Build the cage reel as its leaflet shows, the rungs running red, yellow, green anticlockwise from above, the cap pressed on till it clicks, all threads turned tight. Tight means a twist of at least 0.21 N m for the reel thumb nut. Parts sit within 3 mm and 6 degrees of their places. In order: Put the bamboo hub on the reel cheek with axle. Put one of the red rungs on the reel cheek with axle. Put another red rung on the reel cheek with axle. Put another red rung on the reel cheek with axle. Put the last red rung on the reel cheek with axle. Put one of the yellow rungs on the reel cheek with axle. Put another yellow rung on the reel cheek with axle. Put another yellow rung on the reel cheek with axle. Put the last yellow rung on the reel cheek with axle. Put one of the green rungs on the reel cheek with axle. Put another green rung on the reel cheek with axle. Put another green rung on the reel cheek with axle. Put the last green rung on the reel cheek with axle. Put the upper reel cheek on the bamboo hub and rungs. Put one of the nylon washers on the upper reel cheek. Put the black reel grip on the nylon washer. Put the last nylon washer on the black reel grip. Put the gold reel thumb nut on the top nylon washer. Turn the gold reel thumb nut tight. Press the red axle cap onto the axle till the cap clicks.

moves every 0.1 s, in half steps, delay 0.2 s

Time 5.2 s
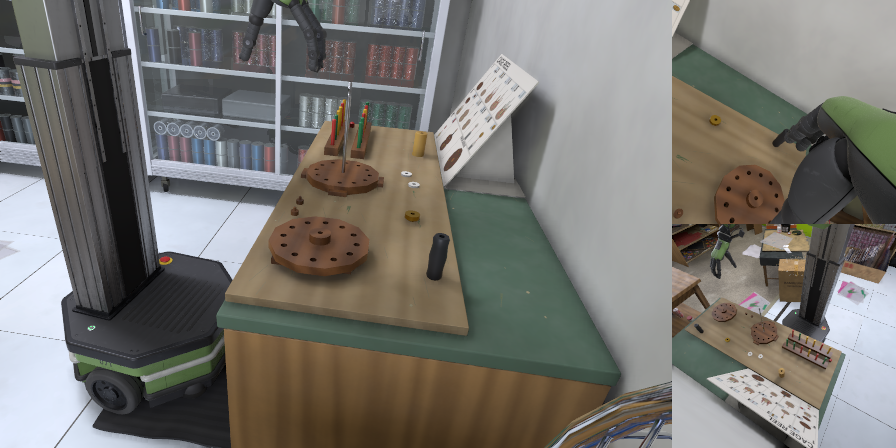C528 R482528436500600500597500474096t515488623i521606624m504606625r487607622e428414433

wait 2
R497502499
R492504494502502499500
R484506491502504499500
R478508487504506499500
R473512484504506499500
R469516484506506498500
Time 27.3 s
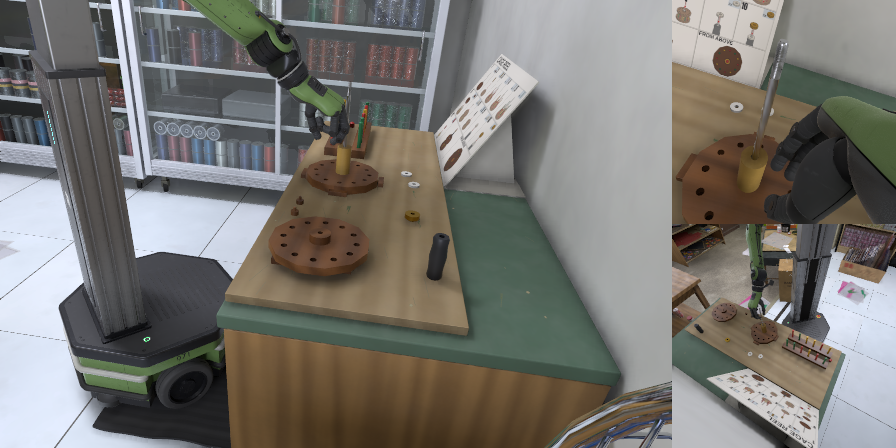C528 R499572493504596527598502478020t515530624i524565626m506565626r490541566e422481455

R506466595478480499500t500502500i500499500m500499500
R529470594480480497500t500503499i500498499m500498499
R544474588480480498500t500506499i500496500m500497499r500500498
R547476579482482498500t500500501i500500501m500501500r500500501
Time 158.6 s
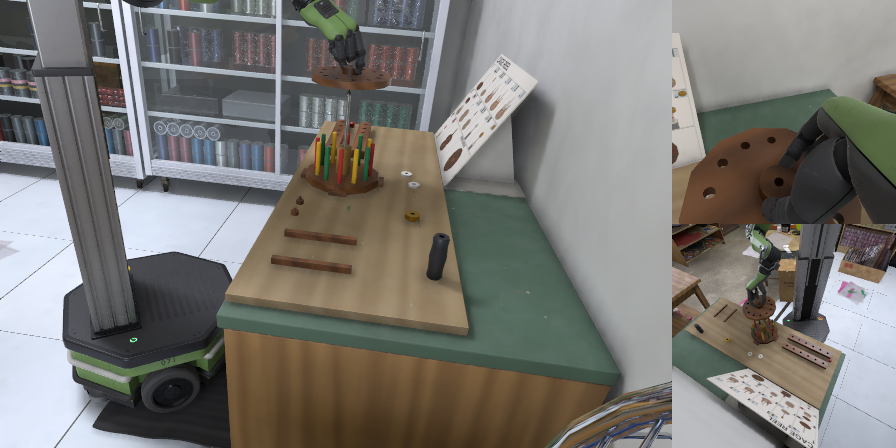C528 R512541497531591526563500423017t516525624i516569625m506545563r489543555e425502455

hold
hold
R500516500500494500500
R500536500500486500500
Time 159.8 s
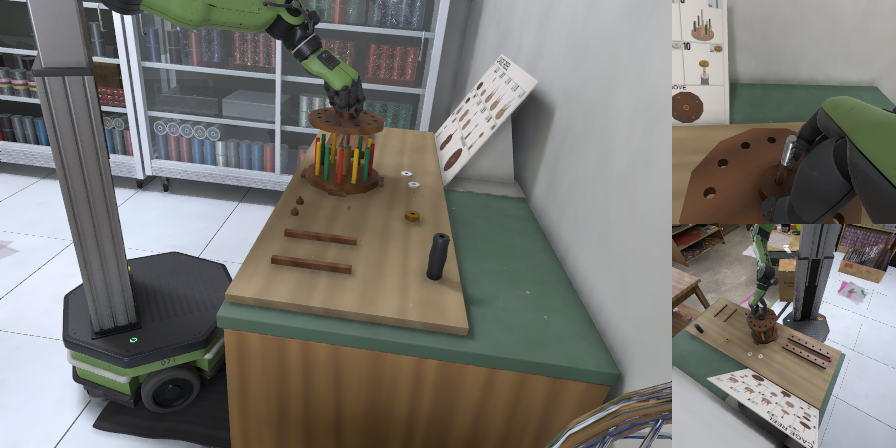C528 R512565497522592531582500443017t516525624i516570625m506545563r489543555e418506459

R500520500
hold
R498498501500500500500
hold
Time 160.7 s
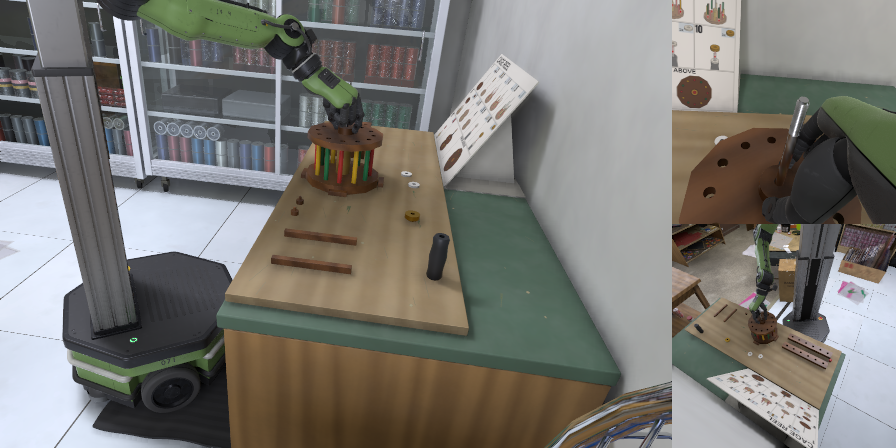C528 R512572496521592532585500447017t516525624i516570625m506545563r489543555e417508461

R499510498
R498510501
R498510501502500499500
R500510500
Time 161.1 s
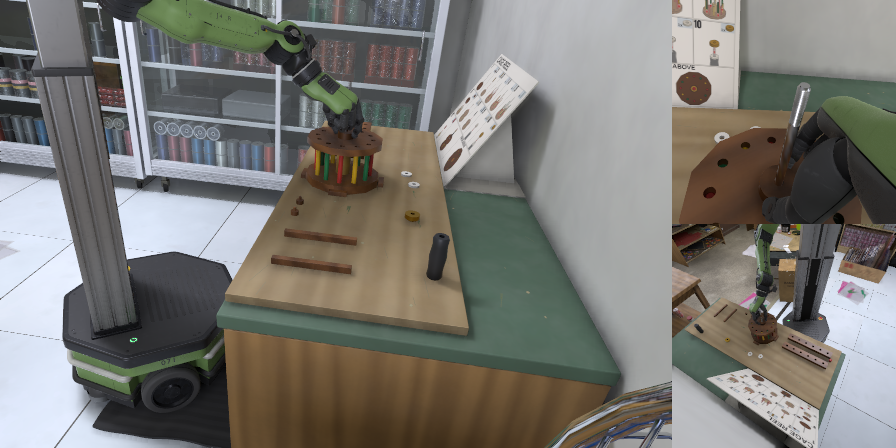C528 R512574496520592533585500447017t516525624i516570625m506545563r489543555e417508462

hold
hold
hold
hold
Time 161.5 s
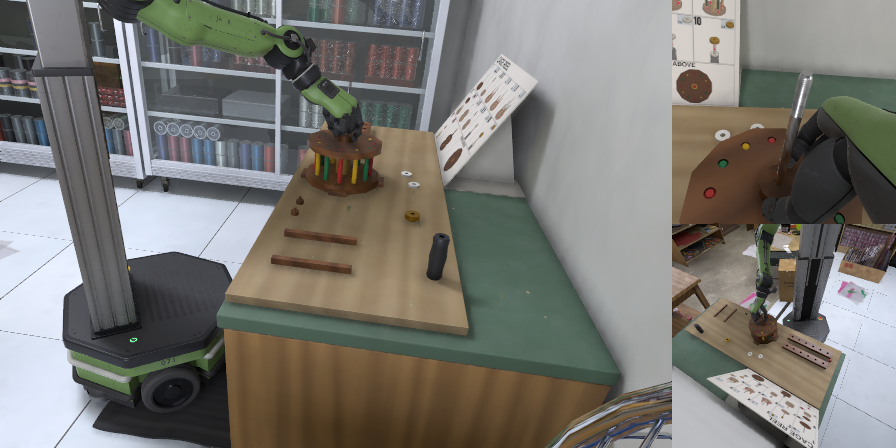C528 R512575496521592534585500447017t516525624i516570625m506545563r489543555e417509463

Rt502511498i501489498
R498498501t499500500i500499500
Rt500499500i500501500
Rt500498500i500503500
Rt500497500i500504500
Rt500497500
R500498500t500496500i500501500m500500501r500499501
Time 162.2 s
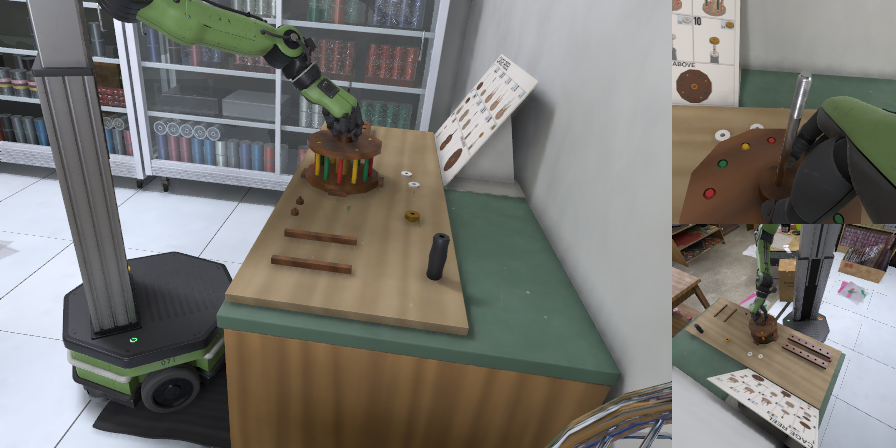C528 R512575496521592534585500447021t516523624i516572625m506545563r489543555e417509463

Rm500499505r500499505
Ri500501500m500500506r501497506
R493494492500502500500m500500506r501497507
R487486481t499499500i499501500m500500506r500499505
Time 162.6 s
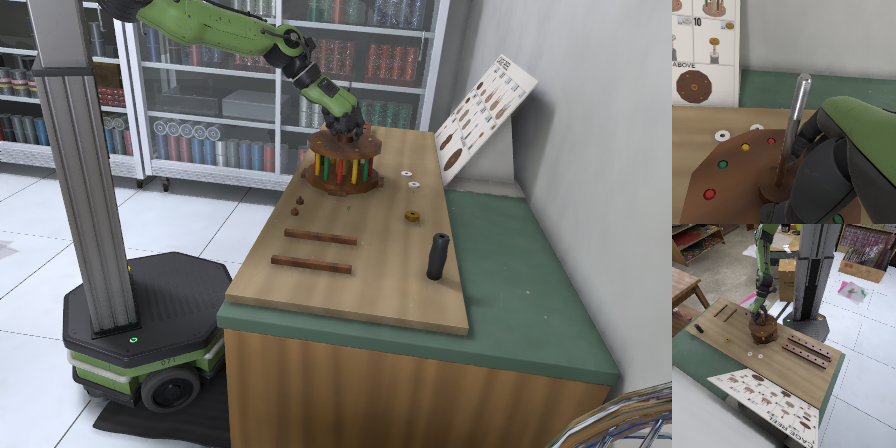C528 R512575496521592534585500447025t516519624i516574625m506544566r489542558e417509463

R482480474m500499505r500500504
R482476474498502501500
R483460476491504503500r500500502
R486440486481506507500
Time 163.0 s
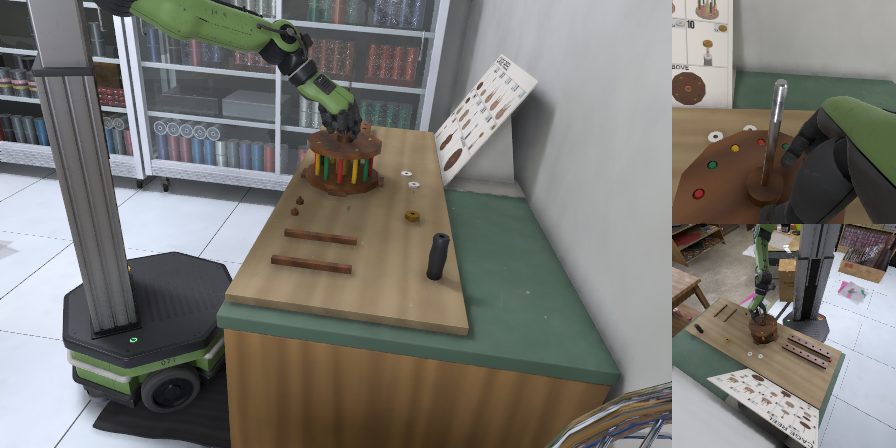C528 R509572492521592533584500446026t515518624i515576625m506543573r490540565e415504456

R493426498476510509500
R500422511474510511500
R507422521472508512500
R512424523476506515500
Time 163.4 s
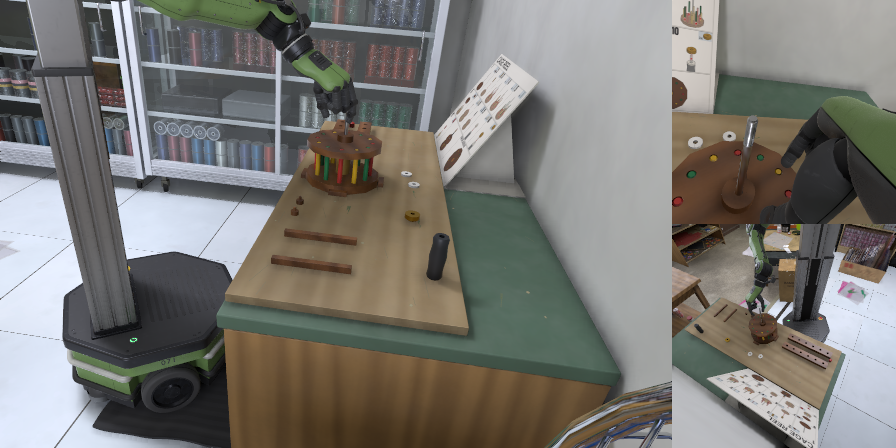C528 R507559489518596520581497442026t515518624i515576625m506543574r490540566e419500452

R512438521481504513500
R508456516487502511500
R503476509
hold
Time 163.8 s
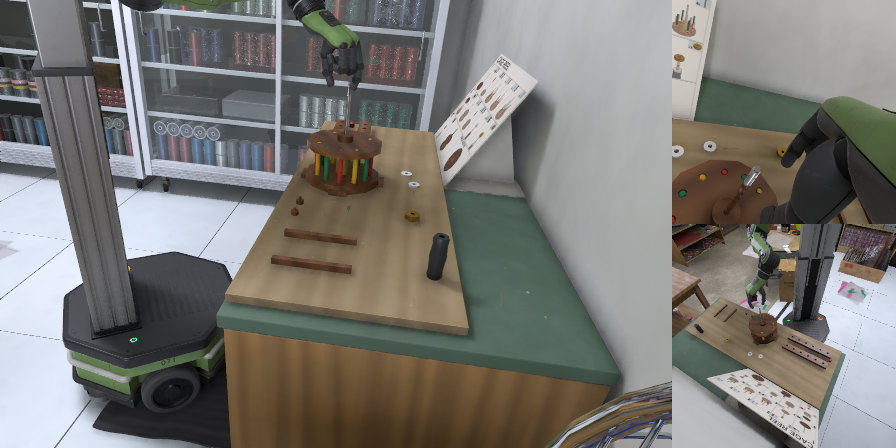C528 R509544493509599504579495439026t515518624i515576625m506543574r490540566e427505459

hold
hold
hold
hold
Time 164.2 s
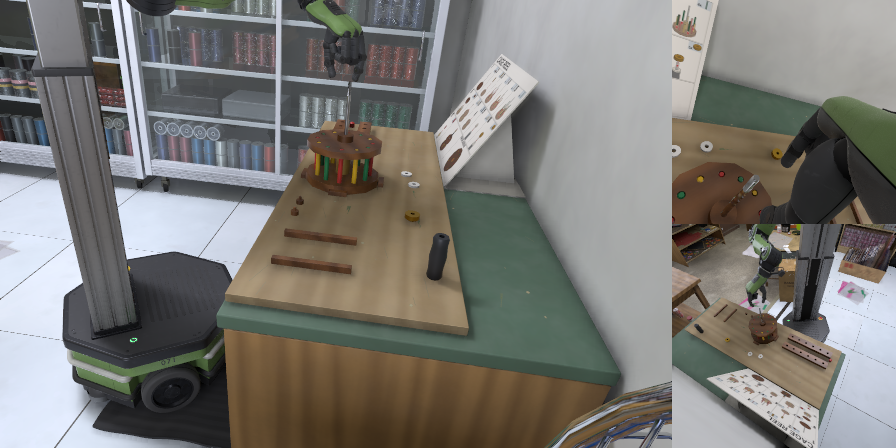C528 R509542494508600502579495439026t515518624i515576625m506543574r490540566e428505460

R502500499
hold
R502500499
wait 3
B500500501
B500500506
B500500514
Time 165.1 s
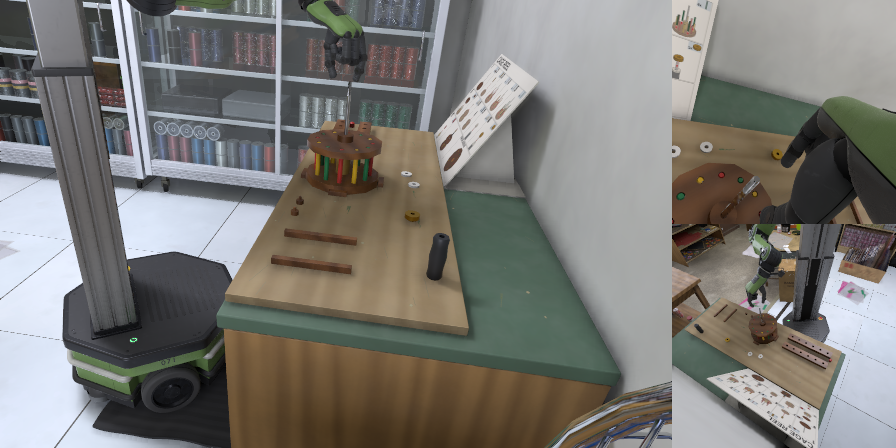C528 R509543493508600502579495439026t515518624i515576625m506543574r490540566e428505460

B500500522
R501500502 B500500529
B500500536
B500500543
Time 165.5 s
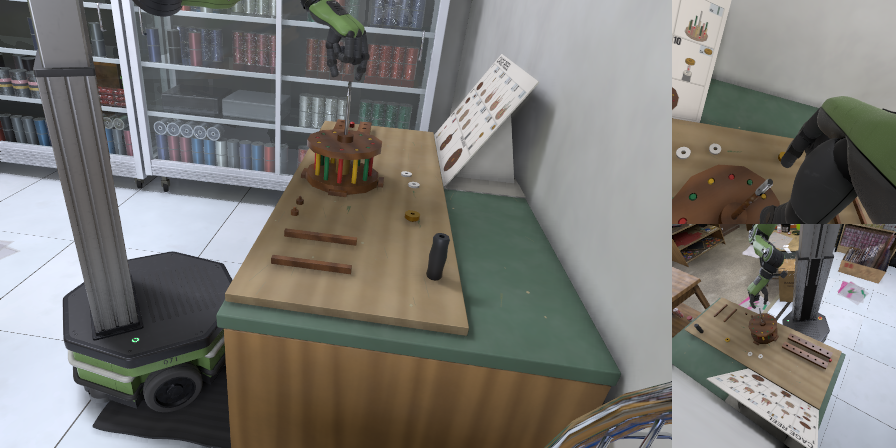C528 R511543500508600502582495443026t515518624i515576625m506543574r490540566e433505464

B500500550
R499500503 B500500555
B500500561
B500500566
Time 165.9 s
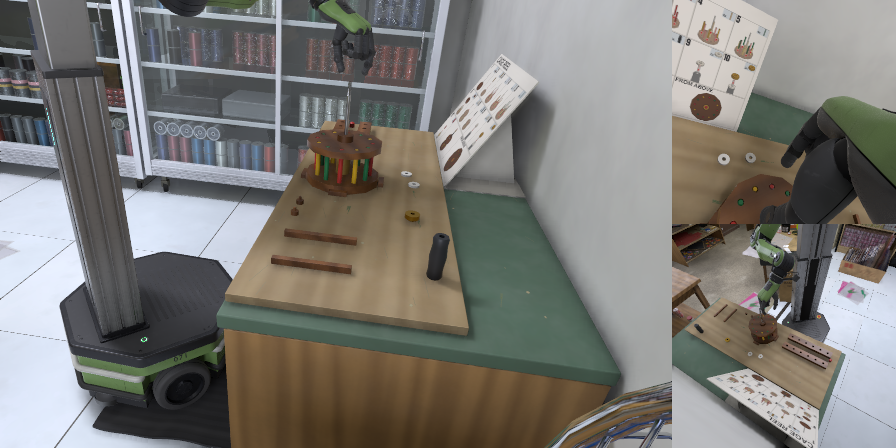C528 R516543518507600503589495454026t515518624i515576625m506543574r490540566e443505473

R501500502 B500500570
B500500574
B500500577
B500500580
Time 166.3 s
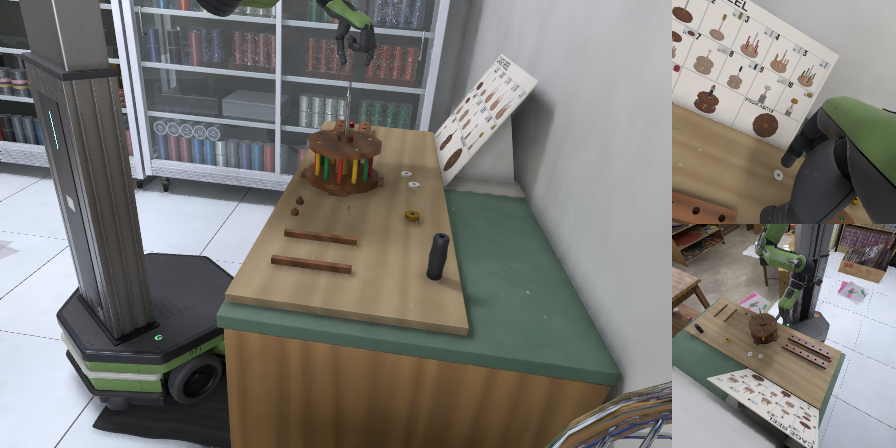C528 R517543547506600505596495473026t515518624i515576625m506543574r490540566e456505488

B500500583
B500500585
B500500586
B500500585
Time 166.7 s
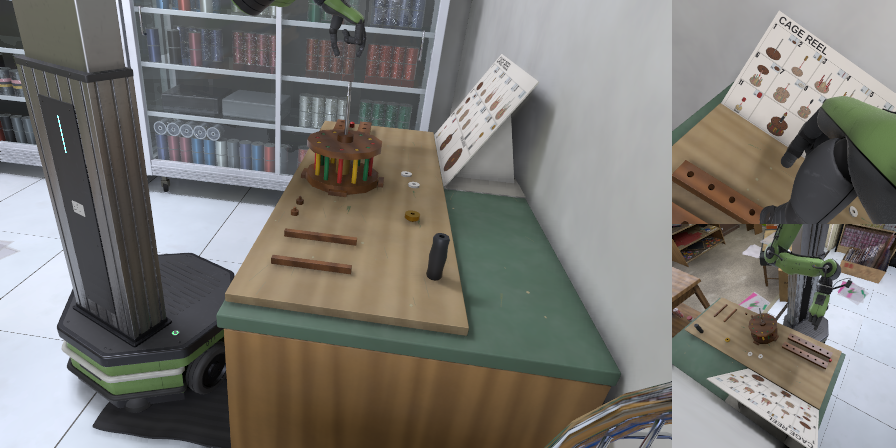C528 R511543581505600506600495497026t515518624i515576625m506543574r490540566e466505510

R498498501 B500500585
B500500583
B500500582
B500500580
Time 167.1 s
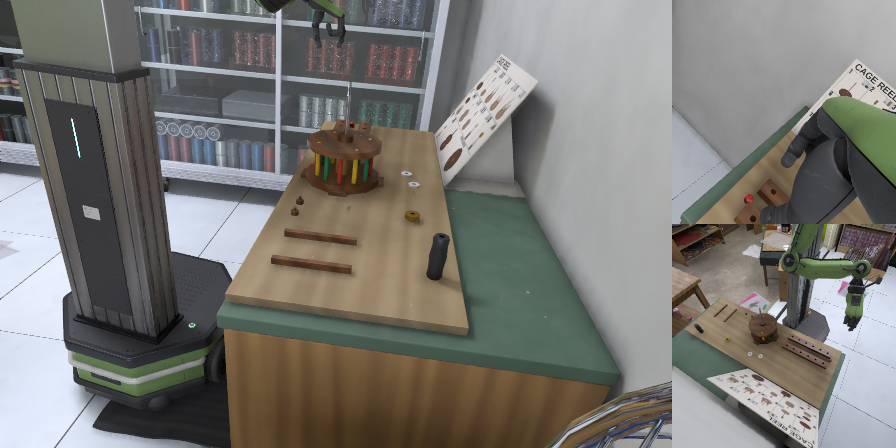C528 R497542614503600507597495522026t515518624i515576625m506543574r490540566e471505533

B500500576
B500500572
B500500568
B500500563
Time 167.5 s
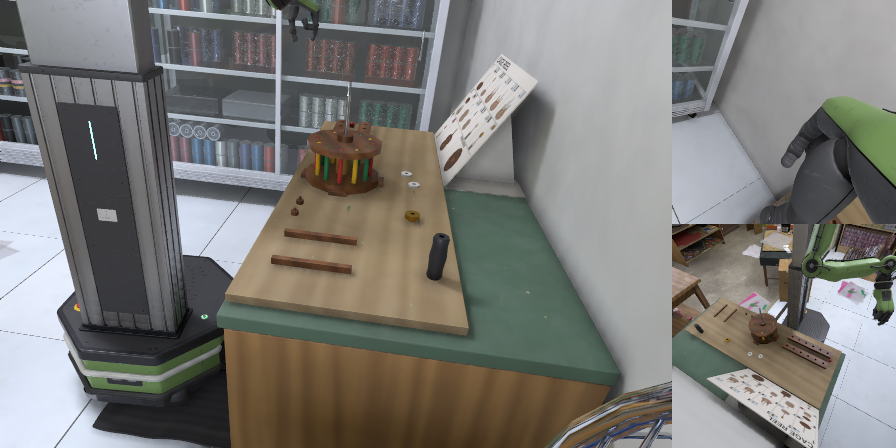C528 R476542640501600508590495544026t515518624i515576625m506543574r490540566e470505555

B500500558
B500500552
B500500546
R501500497 B500500539
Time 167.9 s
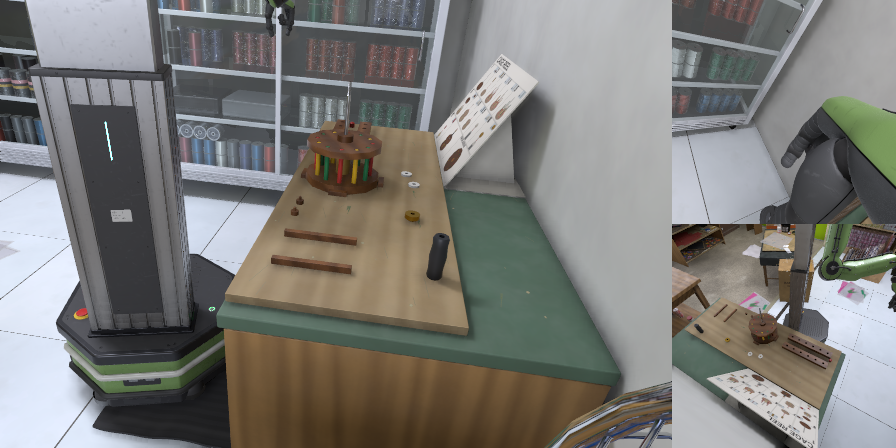C528 R456542657500600508580495560026t515518624i515576625m506543574r490540566e466505572

B500500533
B500500526
R500500500 B500500518
B500500510
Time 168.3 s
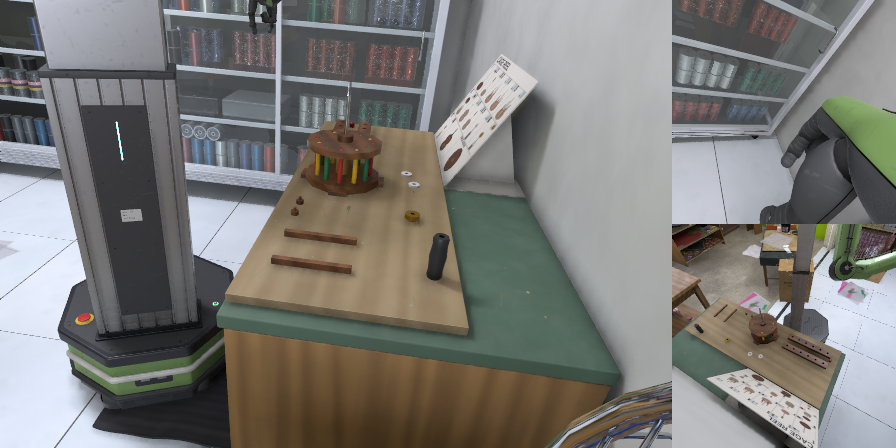C528 R443542665499600508573495568026t515518624i515576625m506543574r490540566e462505581

R502500499 B498500504
B490500501
B476500500
R500498494500500500500 B462500500
